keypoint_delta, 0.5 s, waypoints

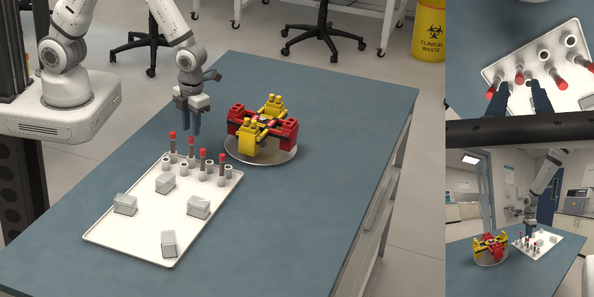R -63 957 1646, 0 100 0, 67 0 -75, 33. Base. Camera 1093, 2 53 85, 100 -3 0

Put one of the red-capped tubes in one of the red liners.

R500533501500501498500500498 B500500500
